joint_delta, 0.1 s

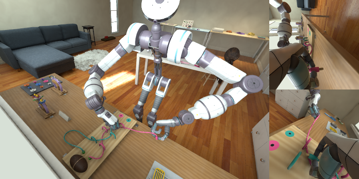R joints 61 32 -57 96 78 -70 -49, 616 -3 39, 0 0 -100, -10 99 0, 1, tips 24 41 133, 27 73 135, 9 54 82. L joints 2 75 -25 124 16 -3 -32, 509 301 57, 82 0 -57, 0 100 -1, 3, tips 24 -39 134, 27 -71 136, 9 -55 82. Torso joints 500. Base. Camera 1014 422 813, -69 -43 -59, -57 82 5

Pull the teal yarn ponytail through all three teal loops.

R494525503512507511502499t501508497i501492497m500500498 L499500501501500499500497t501496498i501505498m500500500 B500500500
